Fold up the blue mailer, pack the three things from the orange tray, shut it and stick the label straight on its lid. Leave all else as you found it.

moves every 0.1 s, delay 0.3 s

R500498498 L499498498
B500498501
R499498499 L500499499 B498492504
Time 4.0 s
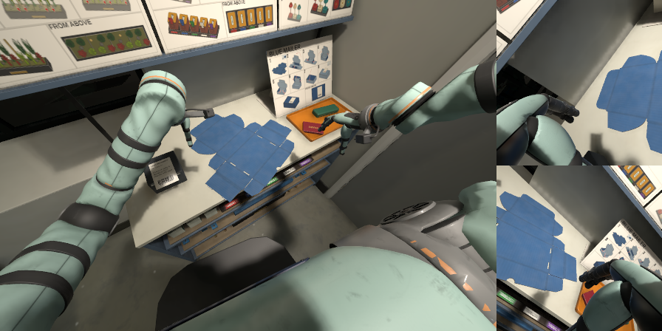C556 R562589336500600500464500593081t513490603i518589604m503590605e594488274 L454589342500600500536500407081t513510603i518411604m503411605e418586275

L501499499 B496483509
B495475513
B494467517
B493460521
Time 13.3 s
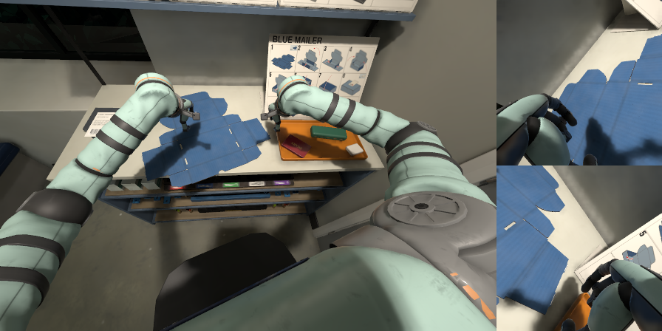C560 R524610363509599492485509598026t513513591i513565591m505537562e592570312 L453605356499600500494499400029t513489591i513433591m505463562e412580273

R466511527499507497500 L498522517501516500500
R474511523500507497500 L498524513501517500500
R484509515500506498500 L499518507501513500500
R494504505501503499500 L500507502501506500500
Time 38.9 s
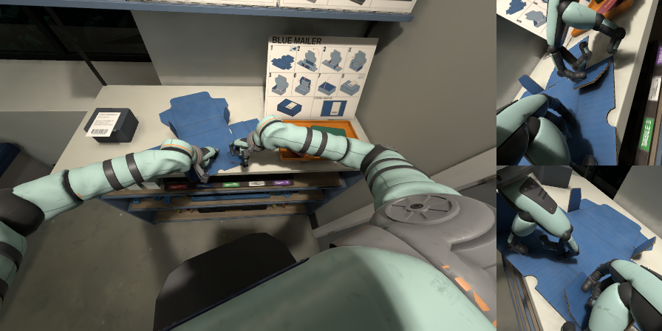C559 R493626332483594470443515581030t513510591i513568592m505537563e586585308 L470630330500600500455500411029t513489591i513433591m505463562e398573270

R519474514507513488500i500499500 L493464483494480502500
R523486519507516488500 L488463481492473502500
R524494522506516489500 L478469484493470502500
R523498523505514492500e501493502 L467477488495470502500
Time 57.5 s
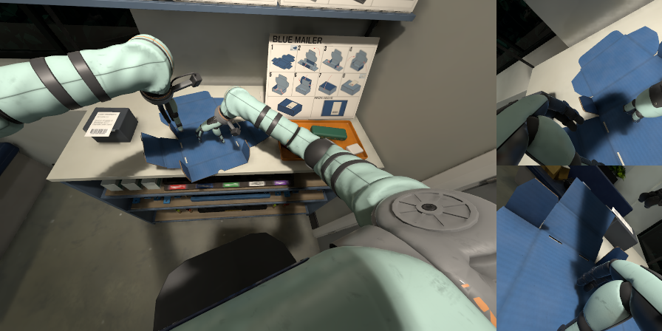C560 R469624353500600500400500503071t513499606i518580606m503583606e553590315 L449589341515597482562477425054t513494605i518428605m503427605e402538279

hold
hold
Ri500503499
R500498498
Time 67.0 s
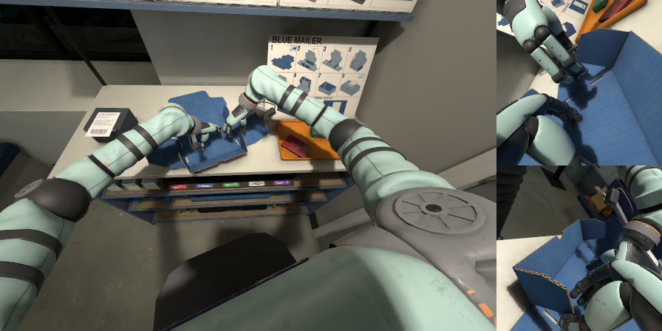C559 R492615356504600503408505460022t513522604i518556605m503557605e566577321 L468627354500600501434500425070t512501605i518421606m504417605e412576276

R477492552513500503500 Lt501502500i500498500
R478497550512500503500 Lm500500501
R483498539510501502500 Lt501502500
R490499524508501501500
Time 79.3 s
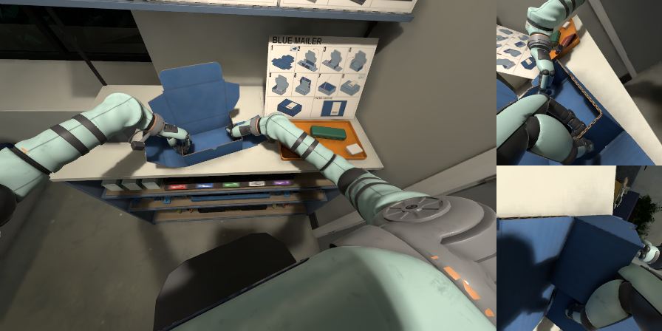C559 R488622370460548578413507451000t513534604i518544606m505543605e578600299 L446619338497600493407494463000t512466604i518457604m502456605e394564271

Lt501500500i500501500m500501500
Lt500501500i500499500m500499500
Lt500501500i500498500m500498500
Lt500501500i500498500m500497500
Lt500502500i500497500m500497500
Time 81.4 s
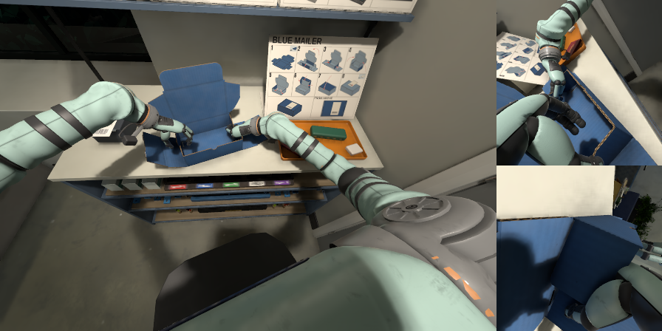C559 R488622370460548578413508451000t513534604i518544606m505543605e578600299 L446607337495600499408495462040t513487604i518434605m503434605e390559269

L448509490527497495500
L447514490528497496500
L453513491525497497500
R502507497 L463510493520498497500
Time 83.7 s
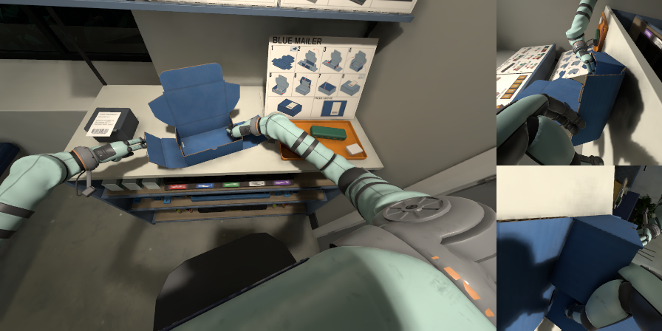C559 R488622370460548578413508451000t513534604i518544606m505543605e579600300 L413613333510576564416541464040t513487604i517436605m503434605e375582227

L528488512504500490500
L528490513504500491500m501501500
L528493513504500492500
L527496512503500494500
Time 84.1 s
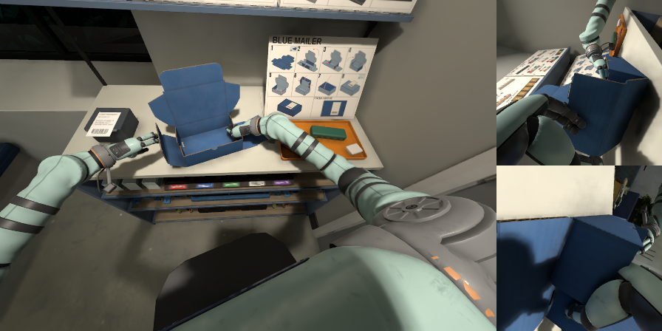C559 R488622370460548578413508451000t513534604i518544606m505543605e578600299 L424610337520571568423554467041t513487604i518434605m503434605e380588231

L524498510503500495500i500499501
L515499505
hold
hold
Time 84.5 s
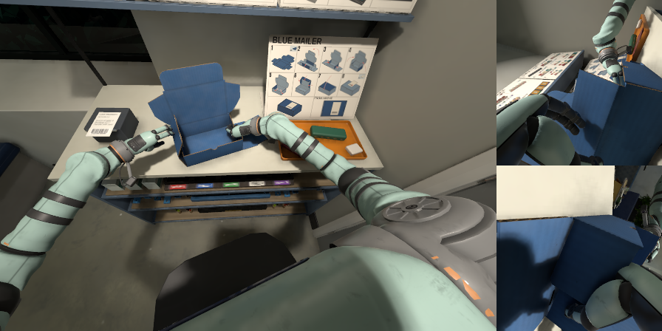C559 R488622370460548578413508451000t513534604i518544606m505543605e578600299 L436608343528564571429564470040t513487604i518435605m504435605e387594236

L501499500
hold
L502499501i501499499
L507502504
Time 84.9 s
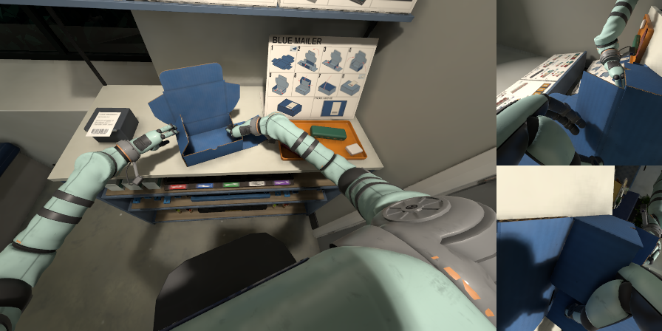C559 R488622370460548578413508451000t513534604i518544606m505543605e578600299 L439608343529563572430565471040t513487604i518435606m504435605e389596237

L513506507499501502500
L515508508496501507500e494485517
L513509507494500512500e484470522
L510511504493500516500i500498501
L507512502493500517500i500499501
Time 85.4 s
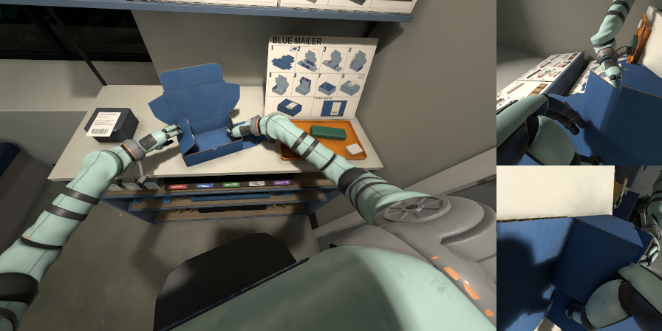C559 R488622370460548578413508451000t513534604i518544606m505543605e578600299 L442610345528565571429563470040t513487604i518435605m504435605e391596239

L504512502494500515500
L503512501494500512500i500502500
L501507501496500507500
Li500502500
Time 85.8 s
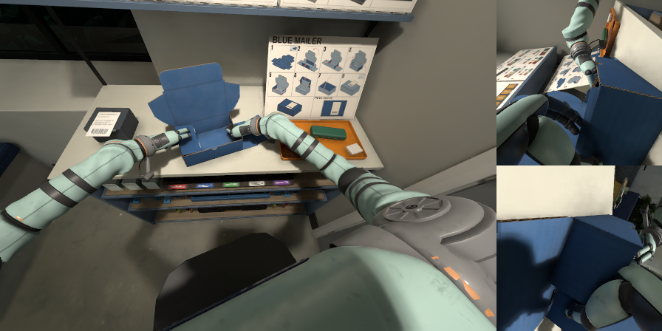C559 R488622370460548578413508451000t513534604i518544606m505543605e578600299 L445615347512575565417543465041t513487604i518432605m504435605e384582249

L501500500i500502500
hold
Li500502500
L501500500500500501500t500497500i500501500m500503500
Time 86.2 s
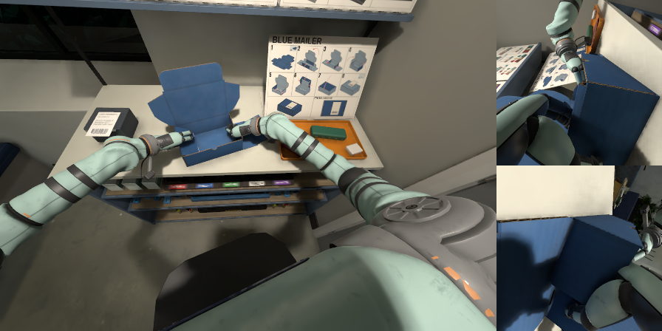C559 R488622370460548578413508451000t513534604i518544606m505543605e578600299 L445618347505579562413534464041t513487604i518433605m504435605e385580251

L500503500501499504500t500495500i501500500m500505500
L499505500502499507500i501500500
L498503501501499507500t500496500i501500500m500505500
L497502501500499506500t500496500m500499500
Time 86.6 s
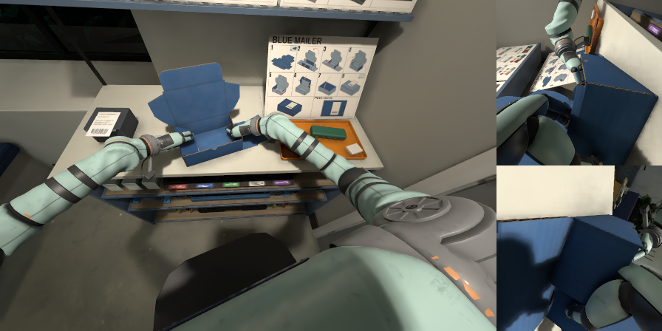C559 R488622370460548578413508451000t513534604i518544606m505543605e578600299 L445618347504579562413533464039t513486604i517434605m504436605e385580251

L497502501500499505500t500496499i499504499m500501499
L498501501500499505500t501485496i499511498m500505498
L498500501500499505500t502476492i499518496m500510497
L498500501500499505500t502476491i499519496m500511497
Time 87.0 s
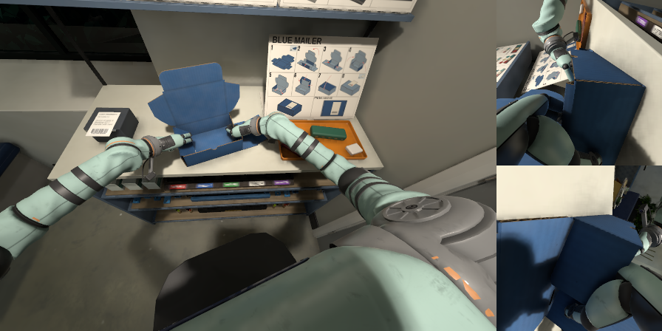C559 R488622370460548578413508451000t513534604i518544606m505543605e578600299 L443620347496577563411525463034t513482605i518433605m504438605e386582251

L499500500500500505500t502479492i499516496m500510497
L500500500500500505500t502482493m500510498
Lt501489497i500509499m500508499
Li500508498
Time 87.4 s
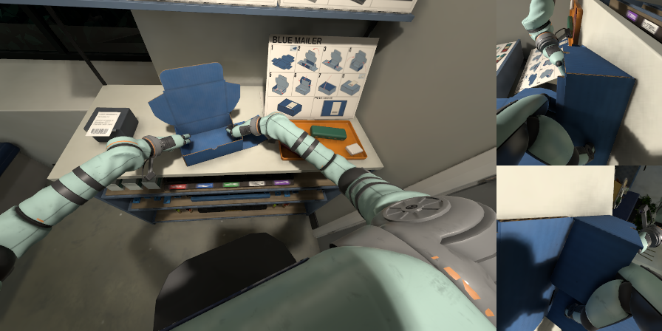C559 R488622370460548578413508451000t513534604i518544606m505543605e578600299 L442620347490577563409519462014t513470602i517443604m504444604e387583251

Lt502485494i500510497m500508497
Lt502482492i500512496m500509496
Lt502481492
Lt502479491i499515495m500512496
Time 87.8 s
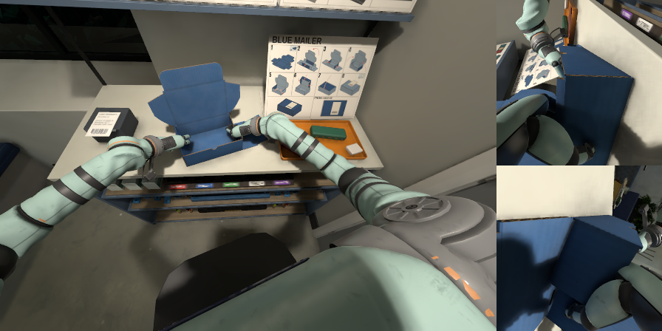C559 R488622370460548578413508451000t513534604i518544606m505543605e578600299 L442621347487576563409516462013t513471602i517444604m504445605e387583251

hold
Lt502479491
hold
hold
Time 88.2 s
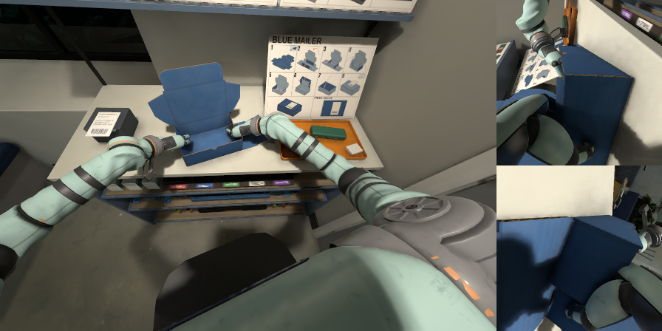C559 R488622370460548578413508451000t513534604i518544606m505543605e578600299 L442621347487576563409516462012t513470602i517445604m503446605e387583251

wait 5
L500497500
L500496500m501512494
hold
hold
hold
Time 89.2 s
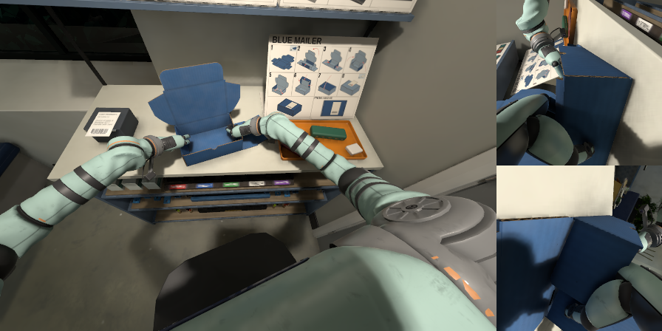C559 R488622370460548578413508451000t513534604i518544606m505543605e578600299 L442620347487576563409516462011t512470602i517445604m503446605e387583251

hold
hold
L499497500
L499496500
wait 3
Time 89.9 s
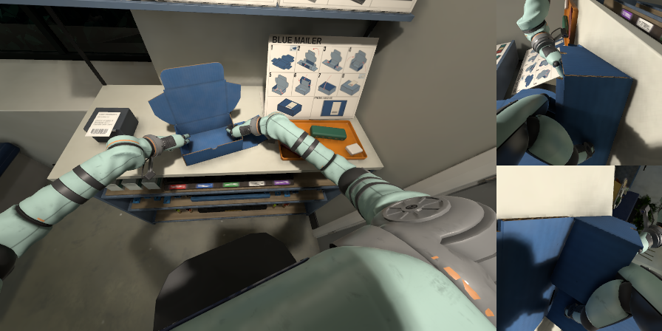C559 R488622370460548578413507451000t513534604i518544606m505543605e578600299 L442620347487577563409515462011t512469602i517445604m503446605e386583251

hold
L499498500
L499497500t502481492m501513494
L499496500
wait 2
L499498500
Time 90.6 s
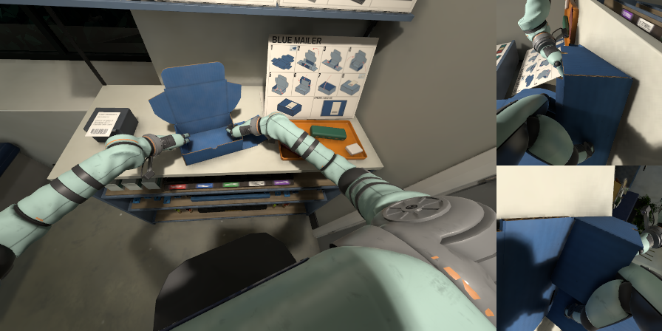C559 R488622370460548578413507451000t513534604i518544606m505542605e578600299 L442619347487577563409515462011t512469602i517445604m503446605e386582252

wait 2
L499501499501500501500
L499504499501499502500
L499506499501499502500
L499506500502500502500
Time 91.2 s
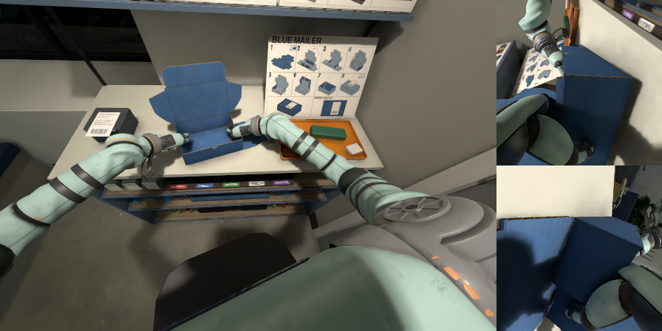C559 R488622370460548578413507451000t513534604i518544606m505542605e578600299 L442619347486576563409515462011t512469602i517445604m504446605e386582252

L500506500502500502500
L500506500501499503500
L500508499501499505500
L500509499502500507500
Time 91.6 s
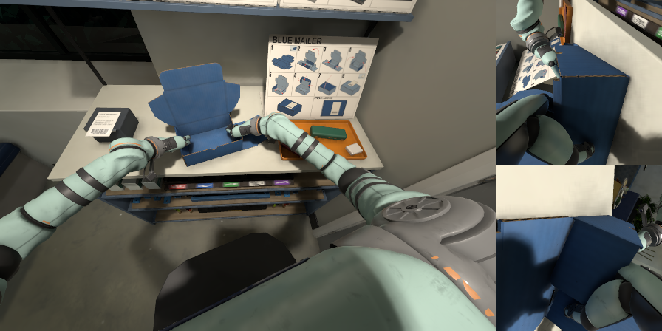C559 R488622370460548578413508451000t513534604i518544606m505543605e578600299 L442621347484574565408513462011t512469603i517446604m504446605e387584251

L500510500501500509500
L501510500499499509500t506483493i501511496m500512494
L501509501499499506500t506481491i501511496m500508497
hold
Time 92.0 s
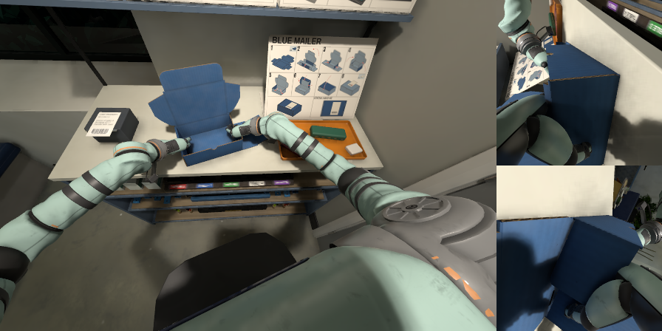C559 R488622370460548578413508451000t513534604i518544606m505543605e578600300 L441622347477570567408507462006t510467602i516449603m504448604e389587251

hold
L501508501t504485494i500508497m501506498
L502508501t501495498i500503499m500502499
L502509501t500501500i500499500m500499500
L502509501t501501500
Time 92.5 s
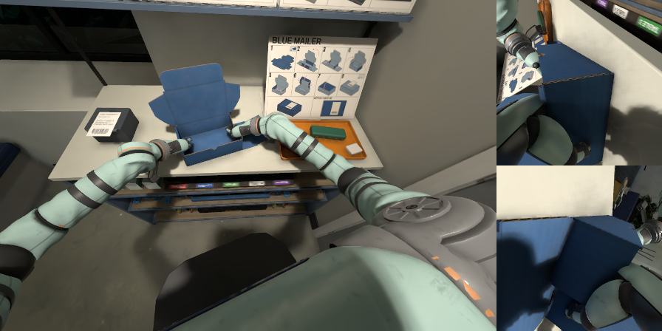C559 R488622371460548578413508451000t513534604i518544606m505543605e578600300 L441623348472569567408500461004t510466601i518450603m503450603e390588252

L501509501t501501500i500497500m500497500
L500509501t502500500i500497500m500497500
L500509501t502501499i500496500m500496500
L499509501i500498500
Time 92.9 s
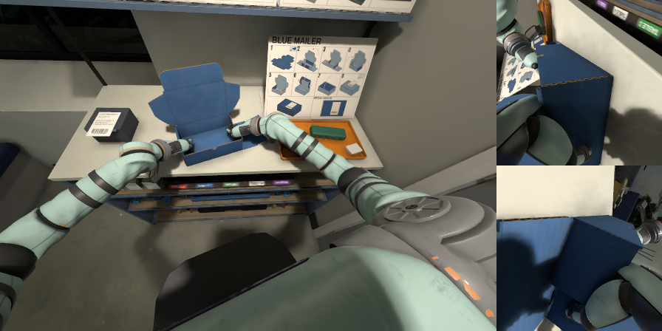C559 R488622370460548578413508451000t513534604i518544606m505543605e578600300 L442624347472570566408500461009t508470602i518449603m503449603e390588252

L499509501t502500499i500501500
hold
hold
L498502501503501501500t501499500
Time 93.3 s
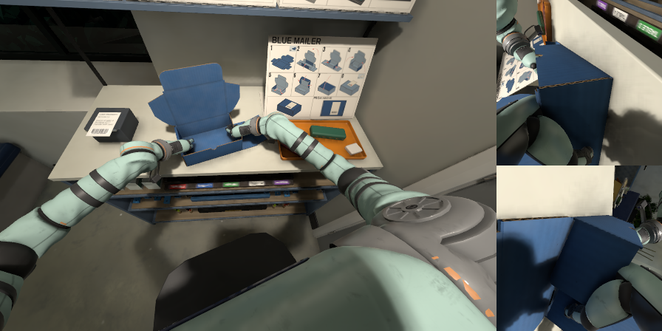C559 R488622370460548578413508451000t513534604i518544606m505543605e578600300 L442625348472571565408500461015t509473602i518446603m503445603e391588253

L498496501502501500500
L499489501502500498500t500499500
L499481501499500496500
L499469501493501493500t499500500
L499460501489501492500i500503499
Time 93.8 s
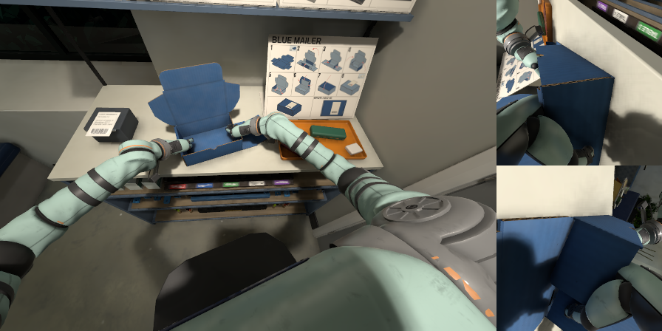C559 R488622370460548578413508451000t513534604i518544606m505543605e578600300 L442624347473572564408500461015t510473602i518447603m503445603e390587253

L500460501487501493500
L501466501488501495500
L501480501493501497500t501504502i500497502m500498501
Lt502506502i500494502m500497501
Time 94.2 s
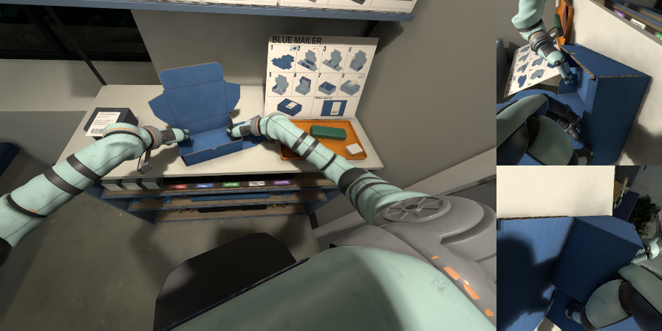C559 R488622370460548578413508451000t513534604i518544606m505543605e578600299 L442612347480579557408505461015t510473602i518447603m503445603e386577256

Lt503506502i500494502m500497501
L500499500t502505501i500496501m500497501
L500499500500500499500t501505501i500496501m500497501
L496500497504499493500t501509501i500491501m500492501
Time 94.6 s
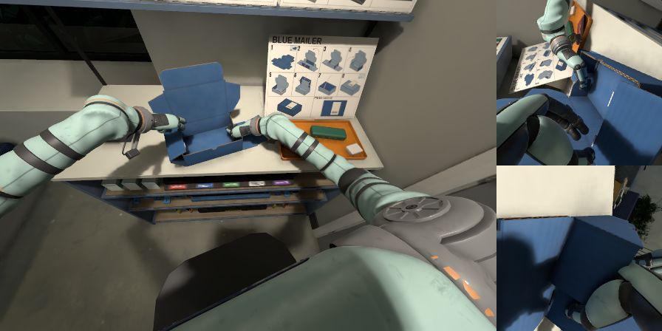C559 R488622370460548578413508451000t513534604i518544606m505543605e578600299 L442603347485586548408505462019t510476603i518446604m503443604e385568260

L492500494508499487500t501514500i500486500m500487500
L490499492510500483500t500513500i500487500m500488500
L490500492511501481500
R501507498504500502500 L490504492511500481500t500504500
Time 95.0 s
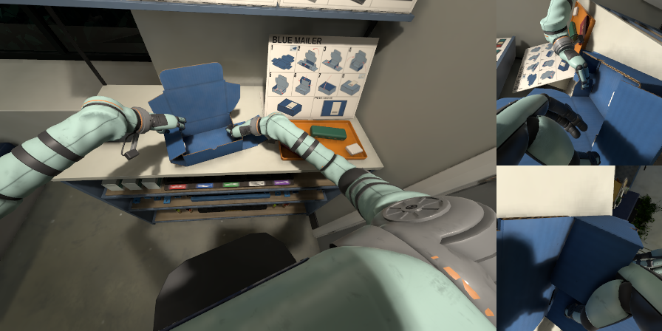C559 R488622370460548578413507451000t513534604i518544606m505543605e578600299 L441603347488586550408510461031t512482604i518439605m503439605e383570257

R501507499503500501500 L490508493510500481500
R501506499501499501500 L490514495509500480500m500499500
R501506499500499500500 L490519497509499480500
L495520499508499483500
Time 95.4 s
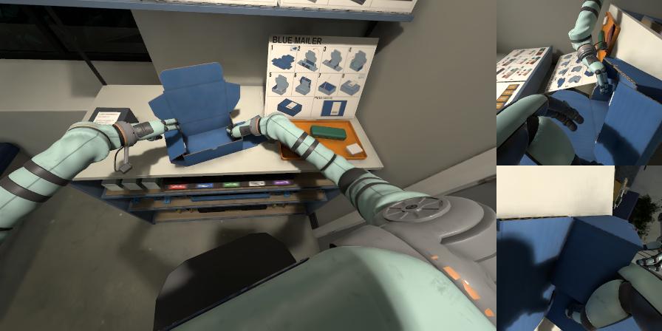C559 R488622370460548578413508451000t513534604i518544606m505543605e579600299 L437603344511577563415540465055t512495604i518427606m503427605e380578245

R500505499502500501500 L502519500506499488500
L504512501503499493500
hold
hold
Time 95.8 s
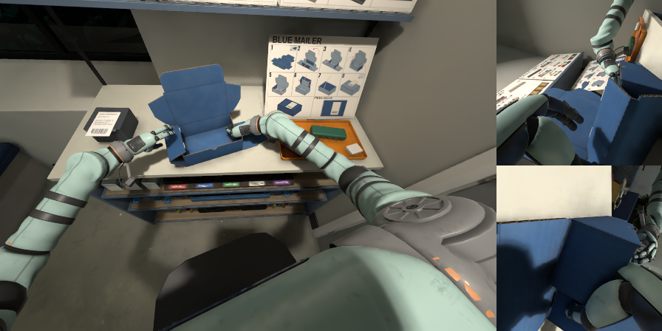C559 R488622369461551577413508451000t513534604i518544606m505543605e579599300 L434610342531563571430566472056t513495604i518426605m503426605e390598235

hold
R500504500501499501500 L506500503t500494500i500504500m500505500
R500503500500499500500 L511499506500501501500
R501503500500500500500 L513497506499500505500i500504500m500505500
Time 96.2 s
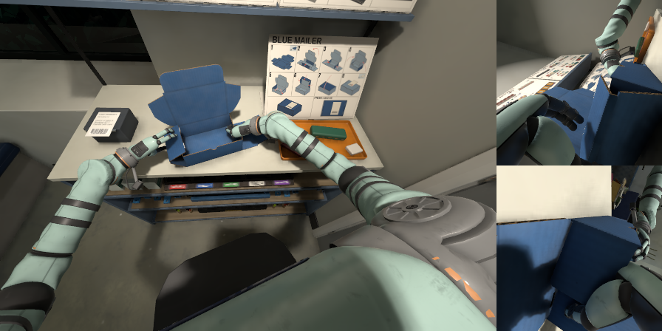C559 R488622369461551577413507451000t513534604i518544606m505543605e578599300 L435613343534559573435571473056t513495604i518426605m503426605e395603234

L514495506497500508500t500501500i500505500m500505500
L515496506495500511500t500498500i500501500m500501500
L514498505494500513500t501488499i500506499m500503499
R500503500 L511503504493500515500t502477497i500511499m500505499
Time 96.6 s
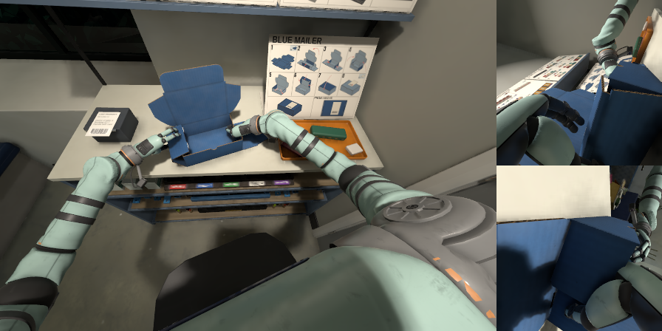C559 R488622369461552576413507451000t513534604i518544606m505543605e578599300 L439613344532561573432568473048t513491604i518430605m503431605e395601237

L508507502493500517500t502475495i500514498m500506498
L505510501493500515500t500504501i500498501m500499501
L504510501494500512500t501510501i500493501m500497501
L503508501t501514502i500491501
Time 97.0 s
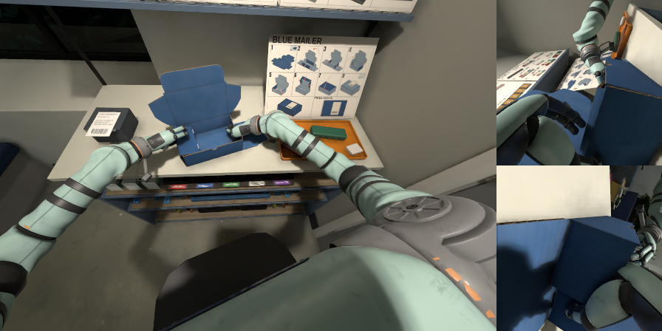C559 R488622369461552576413507451000t513534604i518544606m505542605e579599300 L444613347519572567421552468035t512483604i518437605m503435605e387589245

L501502500499500502500t501509500i500495499
Li500497500
Lt500499500
Lt500497500
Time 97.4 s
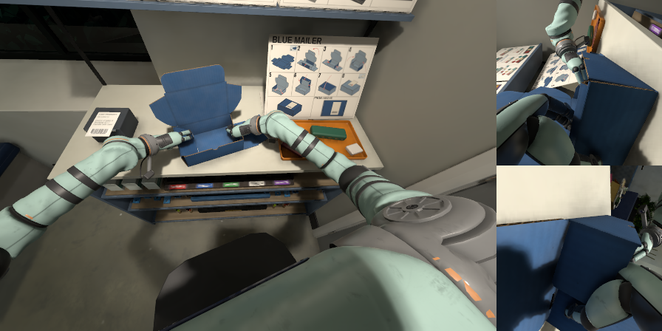C559 R488622369461552576413507451000t513534604i518544606m505542605e578599300 L445618347506578562413535464040t513487604i518434606m503435605e385582250

Lt500496500i500501500
Li500502500
L499500499
Li500503500
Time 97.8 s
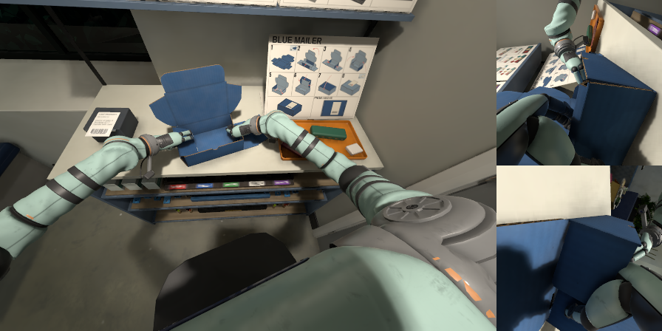C559 R488622369461552576413507451000t513534604i518544606m505542605e578599300 L445618347506579562413534464044t513489604i518431606m503434605e386582250

L500499499t500497500i500502500m500501500
Lt500493499i500505499m500502499
Lt499500500i500503500m501500500
L501501499500500502500t500501500i500499500m500504500
L503504498501498505500i500499500
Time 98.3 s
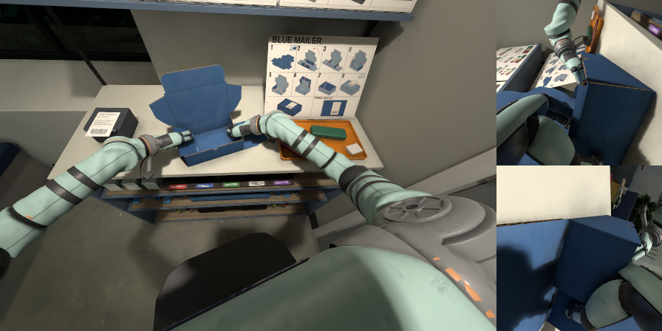C559 R488622369461552576413507451000t513534604i518544606m505542605e578599300 L444618347506579562413534464041t513486604i518432606m503435605e385582250

L502504498502497507500m500504500e504506500
L499503499501498507500t500495500i500504500m500501500
L497502500500499506500t500493500i500505500m500502500
L497502500500499505500t500494499
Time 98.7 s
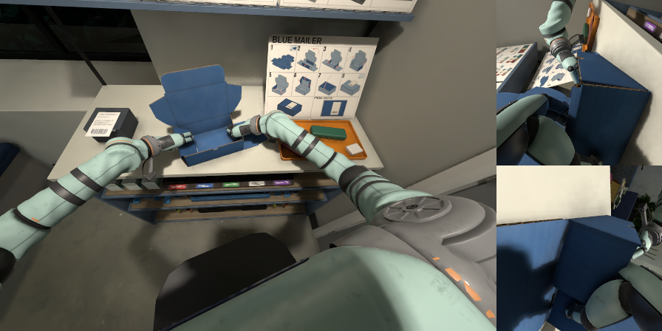C559 R488622369461552576413507451000t513534604i518544606m505542605e578599300 L445619346501578563412530463040t513486604i517431605m503437605e386584250

L496502500500499505500
L496502500500499505500
L496501500500499505500
L497500500499500505500t500497500i500506499m500504499
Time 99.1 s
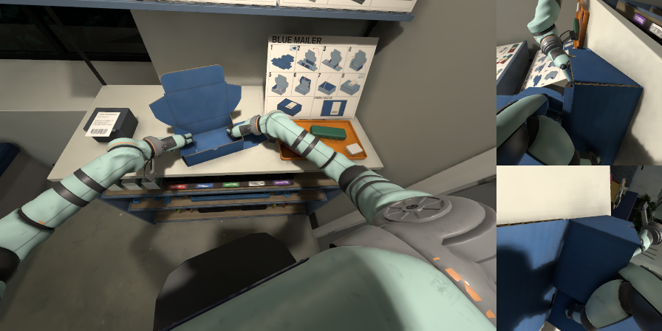C559 R488622369461552576413507451000t513534604i518544606m505542605e578599300 L444620346493577563410523462034t513481604i518432605m503437605e387585250

L498499500499500504500t500496500i500506499
Lt500495499i500507499m500505499
Lt500495499i500507499m500505499
Lt500494499i500507499m500505499
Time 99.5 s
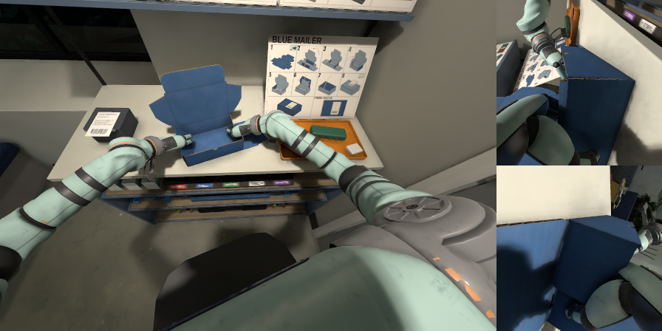C559 R488622369461552576413507451000t513534604i518544606m505542605e578599300 L443620347487577563409516462030t513478603i518435605m503438605e387585250

Lt500494499i500507499m500505499
Lt501494499i500507499m500505499
Lt501493498i500507499m500506499
R500499499500500500500 Lt501492498i499507499m500506499
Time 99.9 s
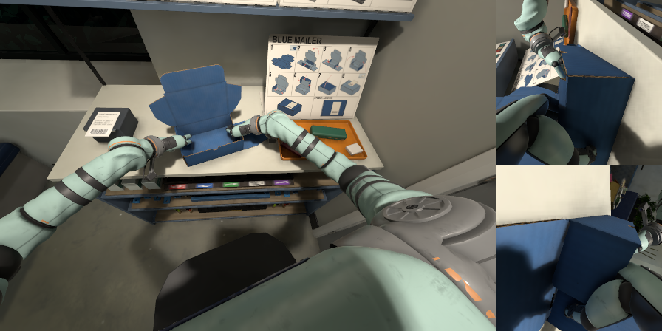C559 R488622369461552576413507451000t513534604i518544606m505542605e578599300 L443620347486577563409516461020t513473603i518439605m503442605e387585251

Lt501491498i499507499m500506499
Lt501490497i500506499m501506499
Lt501489496i500506498m501506498
Lt501487495i500506498m500507498
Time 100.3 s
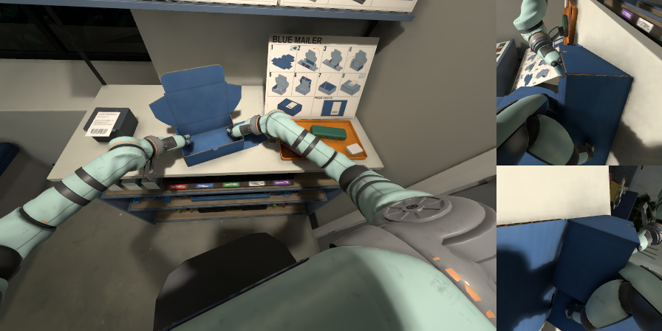C559 R489622369461553576413507451000t513534604i518544606m505542605e579599300 L443621346486577562409515461011t513469602i518446604m503446604e387584250

Lt501486495i500506498
Li500506499m500507498
R498502499 L501500500t502484493i500507498m500508497
R497505500501499500500 L500501500t503483493i499508498m501509497
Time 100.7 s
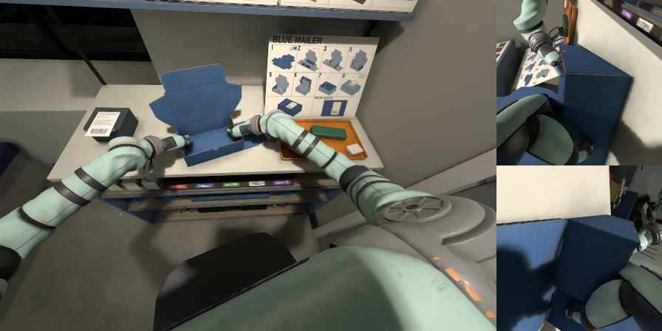C559 R489622369461552576413507451000t513534604i518544606m505542605e579599300 L443620346486577563409515461007t513468602i518449603m503448605e387584250

R498505500 Lt503481492i499509497
R499505500 Lt503481491i499510496m501510496
L501500501t503479490i500511496m500511495
hold
